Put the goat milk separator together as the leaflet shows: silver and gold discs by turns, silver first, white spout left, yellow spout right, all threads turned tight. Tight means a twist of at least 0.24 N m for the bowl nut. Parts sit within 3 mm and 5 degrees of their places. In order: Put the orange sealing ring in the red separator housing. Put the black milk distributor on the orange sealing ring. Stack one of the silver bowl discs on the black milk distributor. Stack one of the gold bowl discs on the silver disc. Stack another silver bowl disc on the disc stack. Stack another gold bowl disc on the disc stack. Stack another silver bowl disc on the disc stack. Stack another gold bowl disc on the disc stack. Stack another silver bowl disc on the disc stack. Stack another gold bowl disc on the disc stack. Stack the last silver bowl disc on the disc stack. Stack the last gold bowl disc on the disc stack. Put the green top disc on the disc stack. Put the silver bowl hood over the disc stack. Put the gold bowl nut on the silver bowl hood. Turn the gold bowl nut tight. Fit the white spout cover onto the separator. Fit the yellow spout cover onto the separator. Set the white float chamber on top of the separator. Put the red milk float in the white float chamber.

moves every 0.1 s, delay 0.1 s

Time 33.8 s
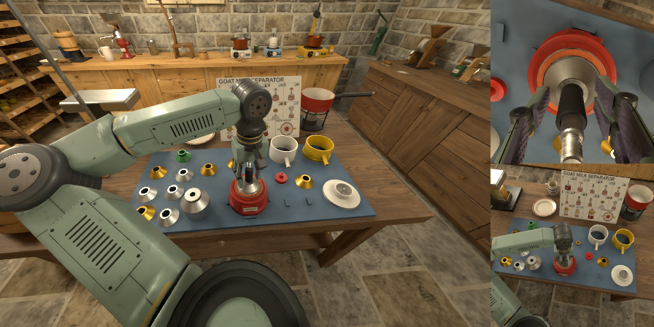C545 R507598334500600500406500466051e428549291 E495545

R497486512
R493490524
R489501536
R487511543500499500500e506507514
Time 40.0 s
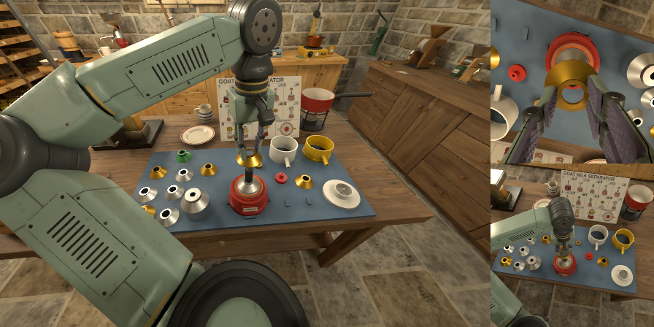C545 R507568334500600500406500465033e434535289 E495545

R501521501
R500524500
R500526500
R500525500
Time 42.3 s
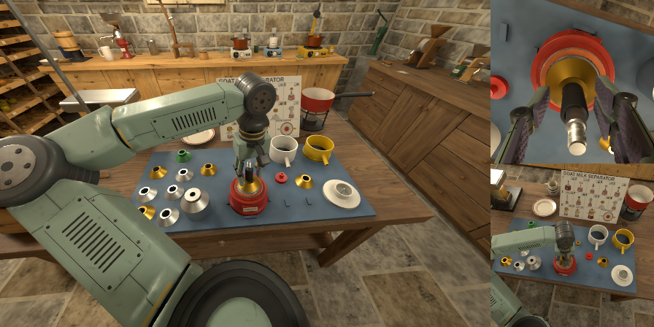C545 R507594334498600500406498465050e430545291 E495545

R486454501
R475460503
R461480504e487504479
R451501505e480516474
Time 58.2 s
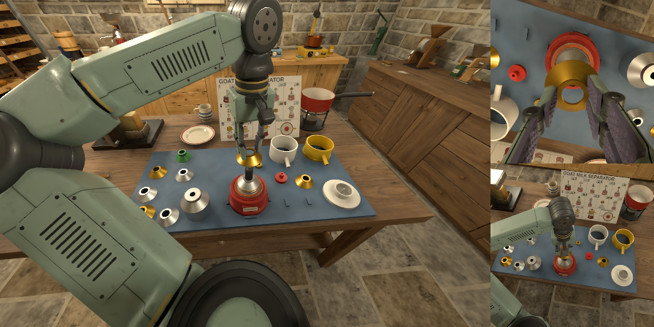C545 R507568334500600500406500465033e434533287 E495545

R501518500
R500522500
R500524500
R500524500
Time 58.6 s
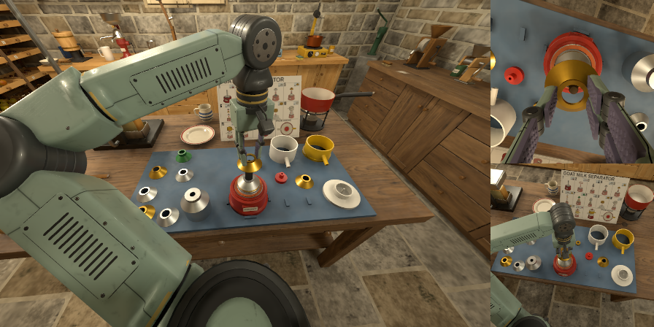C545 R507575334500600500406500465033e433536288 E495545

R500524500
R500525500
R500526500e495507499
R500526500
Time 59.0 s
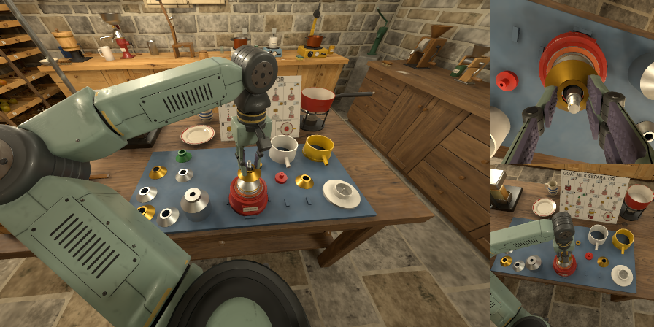C545 R507585334500600500406500465033e431540289 E495545

R499519500
R500513500
R500505500
R500502500501500500517
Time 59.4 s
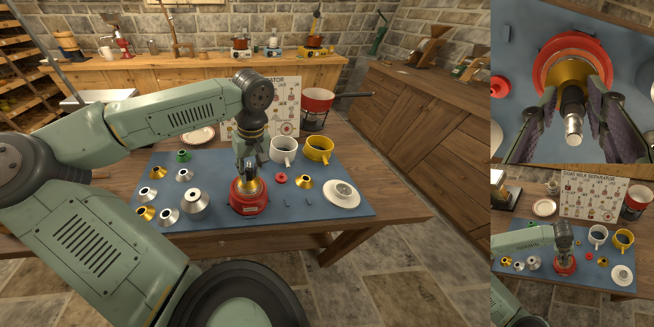C545 R507593334500600500406500465033e429543289 E495545

hold
R500500500500500500500
hold
hold
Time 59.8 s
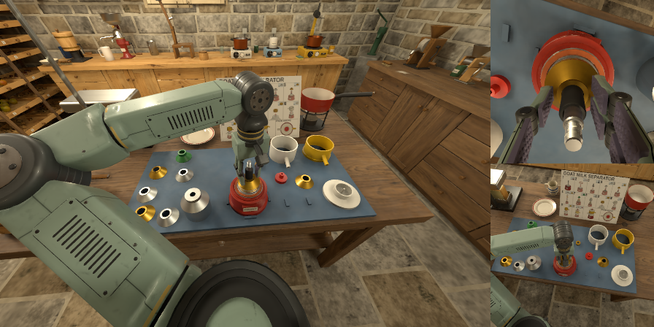C545 R507594334500600501406500465047e429543289 E495545

hold
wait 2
R500494500
R499485500500500500506
R494475502
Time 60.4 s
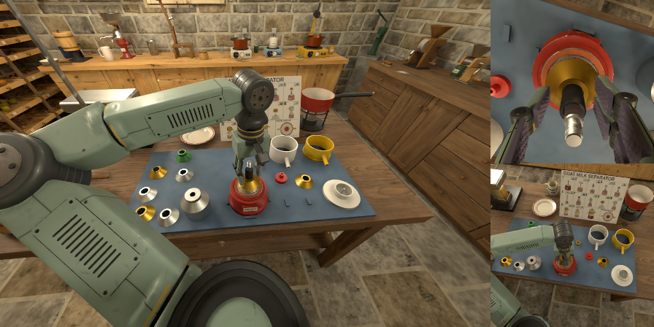C545 R507592334500600500406500465050e429543289 E495545

R486471506
R471485513
R459506518
R451519521
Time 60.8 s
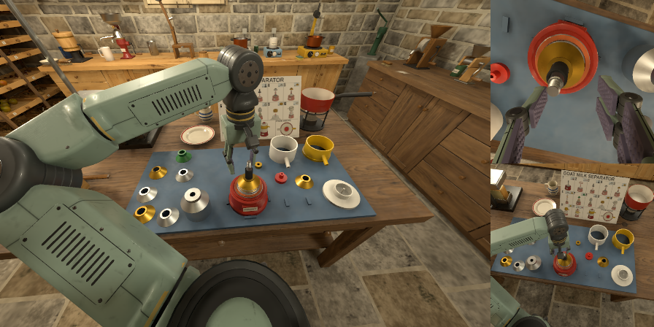C545 R499584337500600501406500465056e428542286 E495545

R449520522e484520483
R450520521
R450519521
R450520521e491515488
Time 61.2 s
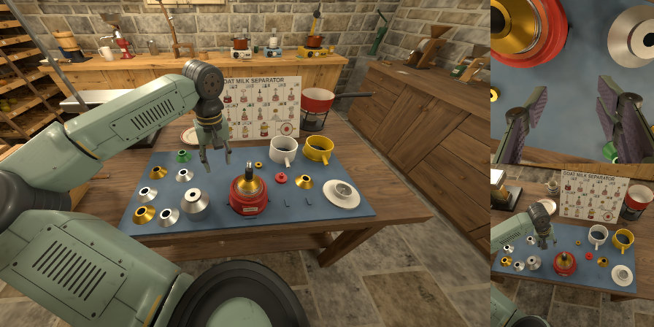C545 R479592346501600500406500465056e422551280 E495545

R450520521e495501486
R450520521e497499489
R451518521e497505495
R453518520
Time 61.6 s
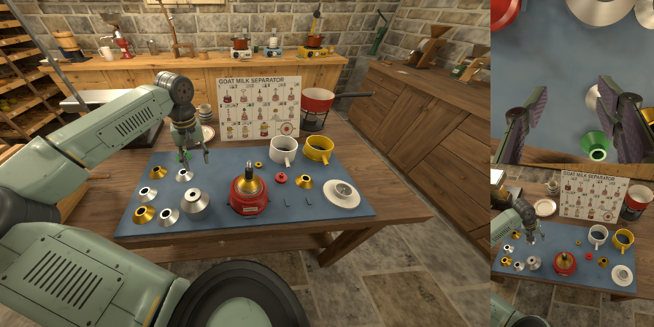C545 R459600355500600500406500465056e419553275 E495545

R457517519
R468513514
R480508509
R490504505
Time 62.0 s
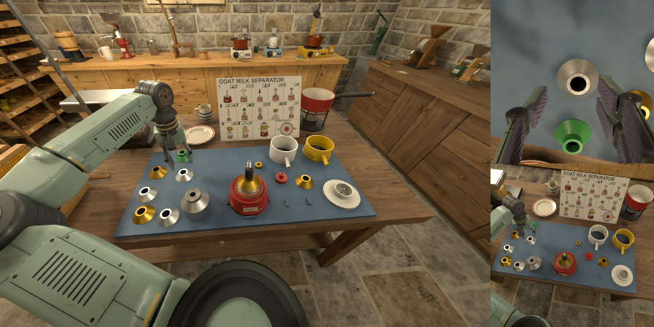C545 R443606361501600500406500465056e418558275 E495545

hold
hold
hold
R500506500
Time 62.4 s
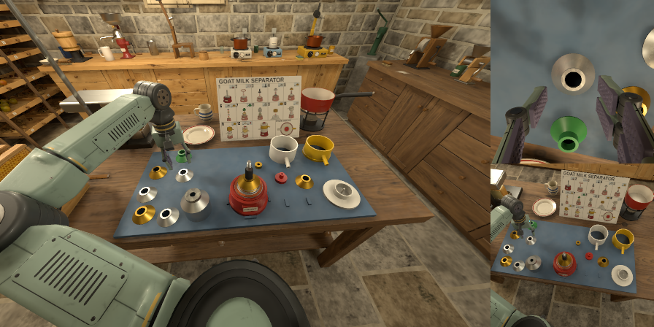C545 R442607362500600500406500465056e418559275 E495545

R500513500
R500522500499500500500
R500527500
R500525500
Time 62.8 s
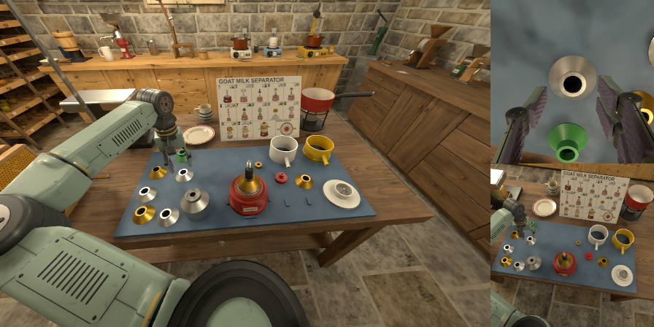C545 R441613362500600500406500465056e418561276 E495545

R499517499
R500508500
hold
hold
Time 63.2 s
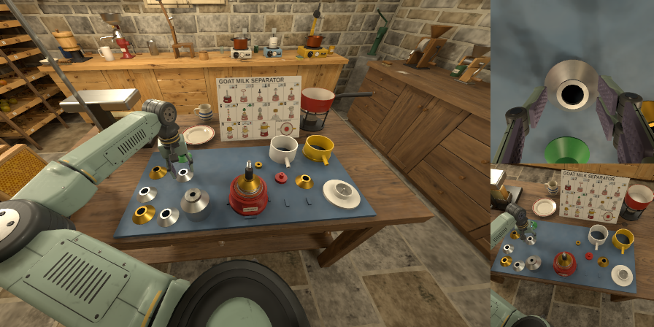C545 R441619362500600500406500465056e417565275 E495545

R500499500500500500460
R500499500500500500460
R500500500500500500460
R500500500500500500460
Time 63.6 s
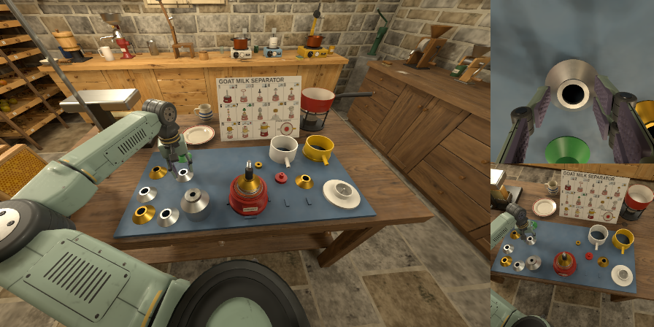C545 R441619362500600500406500465045e417565276 E495545

R500500500500500500460
hold
hold
hold
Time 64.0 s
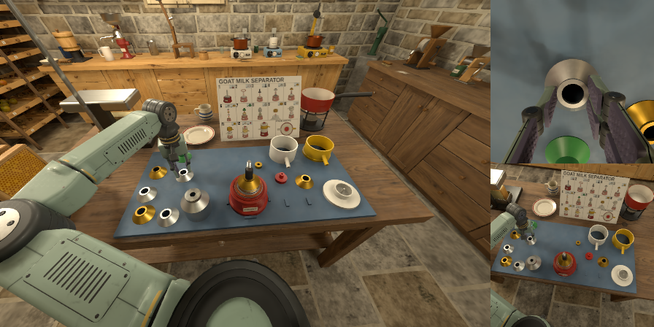C545 R441619362500600500406500465034e417565276 E495545

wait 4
R499501500
hold
hold
R500495499
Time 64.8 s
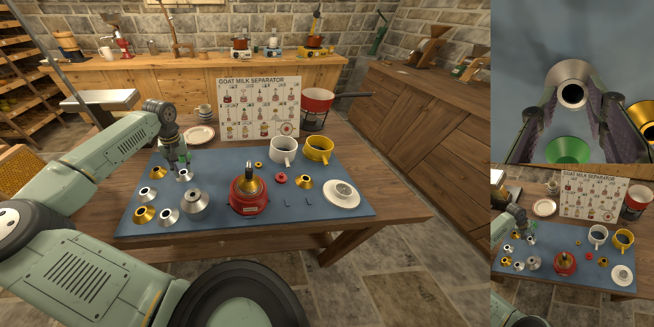C545 R441619362500600500406500465033e417565276 E495545

R502486499
R511474495
R522465491
R531460487
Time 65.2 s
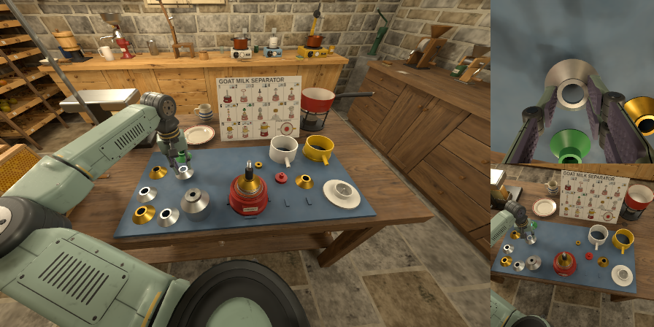C545 R444612361500600500406500465033e417562275 E495545

R535459486
R536459485
R536459485
R537459484
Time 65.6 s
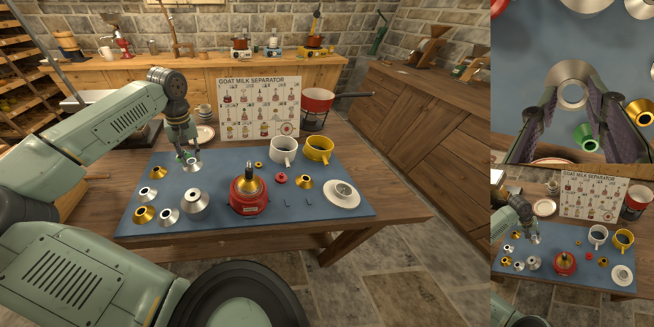C545 R458595355499600500406499465033e420553275 E495545

R537459485
R537459485
R537459485
R538460484e516472504
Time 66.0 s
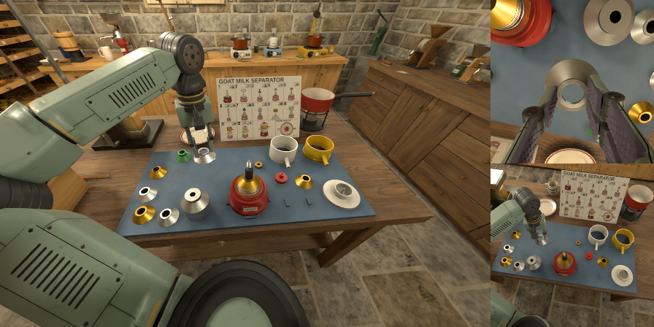C545 R473578348499600500406499465033e424543276 E495545

R540463484
R543472482
R547482480e513488514
R547497480e510499520
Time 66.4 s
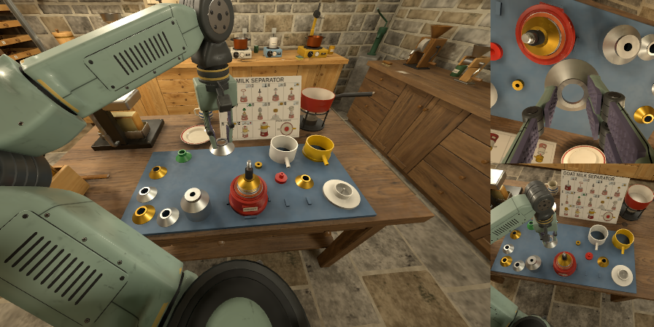C545 R490565341499600500406499465033e430532278 E495545

R544508482
R532512487
R521510491e503505512
Re499508509
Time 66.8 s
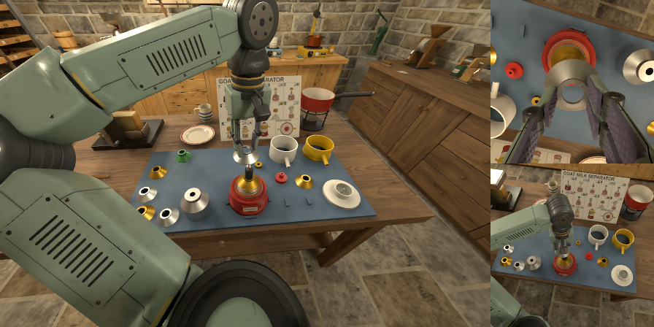C545 R506567334499600500406499465033e434531285 E495545

hold
R500500500
hold
R500501500
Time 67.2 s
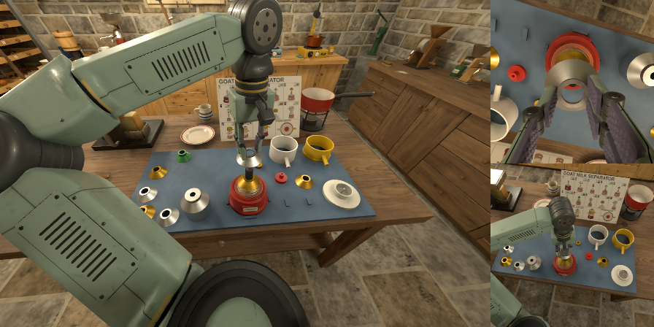C545 R507568334500600500406500465033e434533287 E495545

R500506501
R500511501
R501517500
R500521500
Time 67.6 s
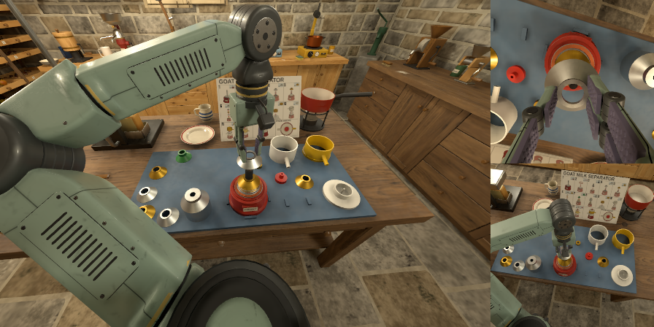C545 R507571334500600499406500465033e434534287 E495545

R500524500
R500524500
R500524500
R500523500
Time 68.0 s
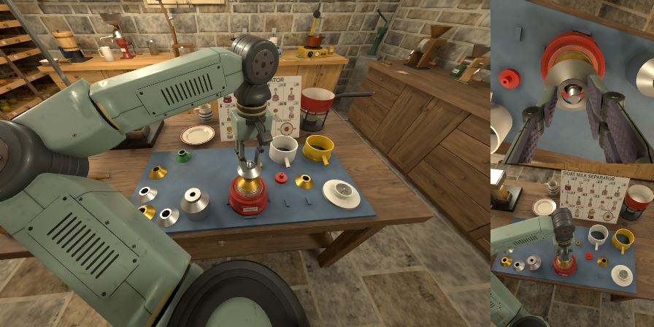C545 R507581334500600499406500465033e432538288 E495545

R499524500
R500524500
R500519500e498504500
R500512500
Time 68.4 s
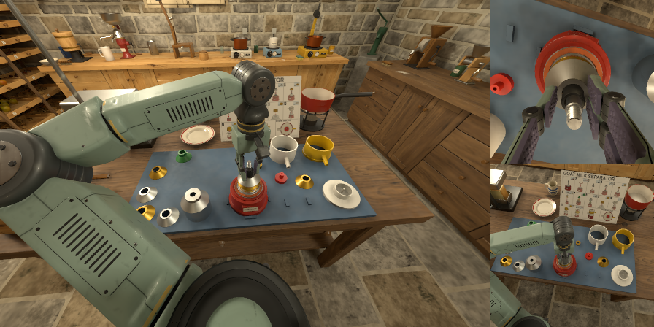C545 R507591334500600499406500465033e430542289 E495545

R499505500
R500501500500500500517
hold
hold
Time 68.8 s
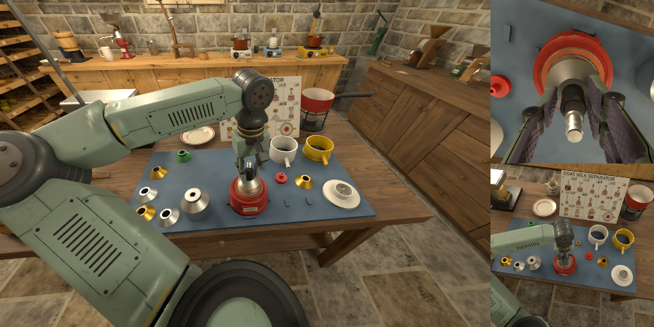C545 R507593334500600499406499465035e430542289 E495545

hold
R500500500
hold
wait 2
R500493500
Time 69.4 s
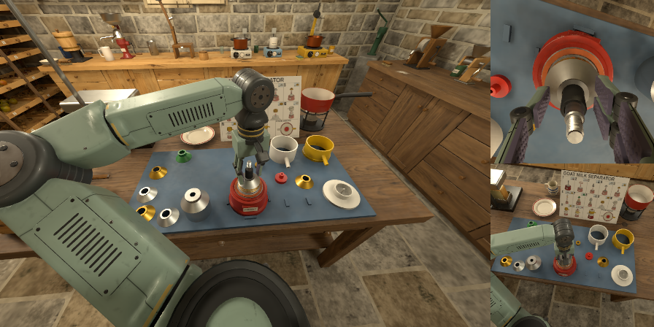C545 R507593334500600499406499465050e430542289 E495545

R500484500500500500506
R502469501
R506460502
R520462507e519486518
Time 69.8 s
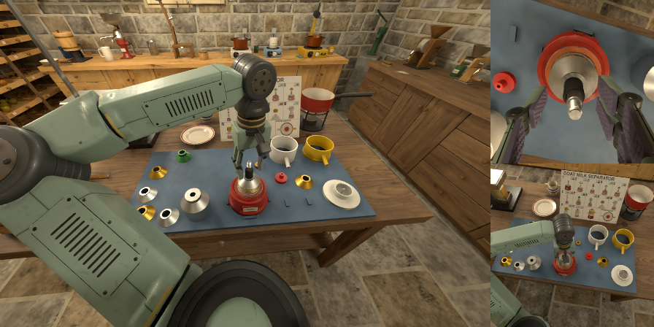C545 R508584334500600500406500465056e431540289 E495545

R535475511e527494534
R546497516
R550515517e534506543
R549525517501500500500e534515544
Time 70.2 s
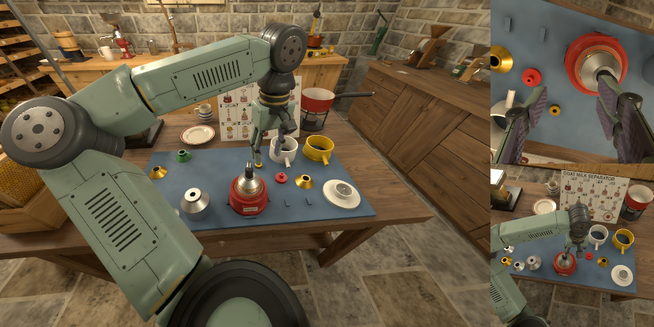C545 R522577339499600499406499465056e441536300 E495545

R549527517e535515541
R550527517e538508535
R551527517
R549527517
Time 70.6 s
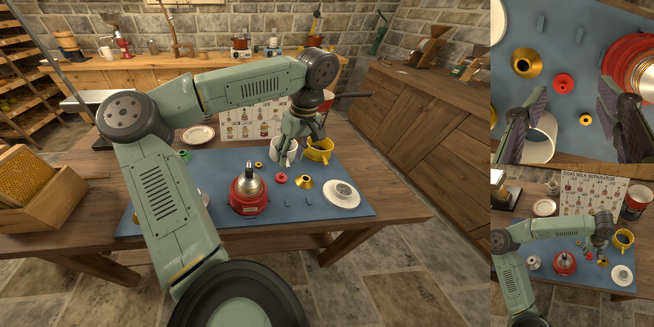C545 R542588346499600499406499465056e456541316 E495545

R548528517
R543532515
R534534512
R520530507
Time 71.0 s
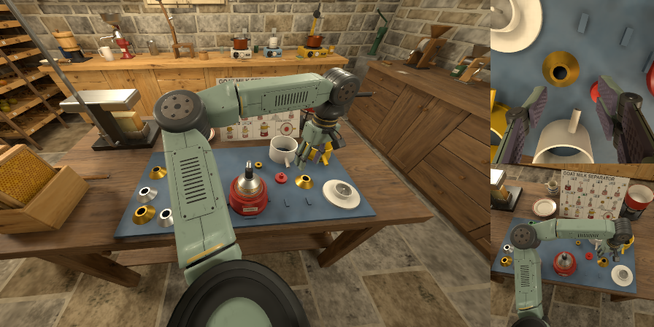C545 R560599352499600499406499465056e473544327 E495545

R509522503
R502512501501500499500
hold
R500501500
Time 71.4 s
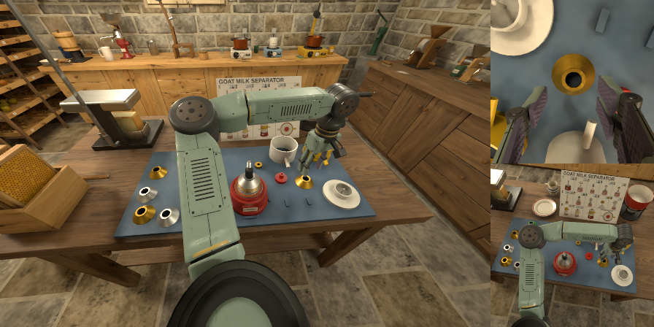C545 R564607354499600500406499465056e477549330 E495545

hold
hold
hold
R500506500
R499513500
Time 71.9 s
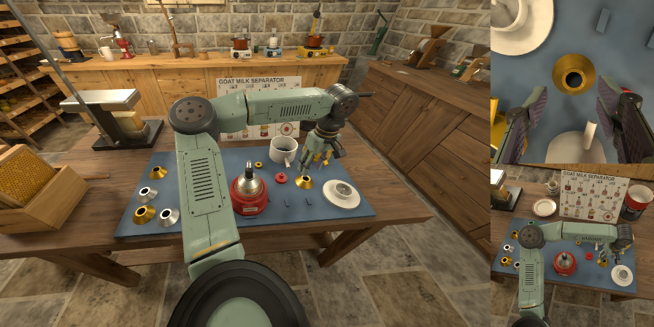C545 R564607354500600500406500465056e477549330 E495545

R499522500
R499527500
R499524500
R499516500
